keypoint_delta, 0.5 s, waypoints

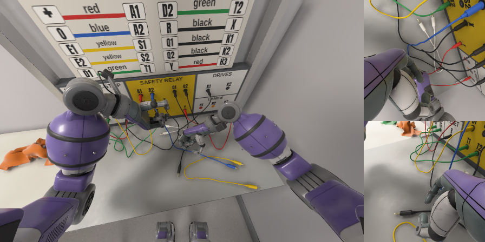R 29 461 202, -16 82 -55, -86 16 48, 11, tips 17 29 106, 18 66 108, 6 43 74, -10 40 66. L -39 299 273, 95 13 28, 13 -99 0, 12, tips 18 -28 107, 17 -66 108, 6 -43 74, -10 -41 66. Base. Head 0 52. Camera 1362, 0 79 62, 100 0 0

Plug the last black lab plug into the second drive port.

R457542478513513518515503498t500500500m500500500r500500500 L538522534501500501499508499t500500500i500500500m500500500r500500500 B500500500
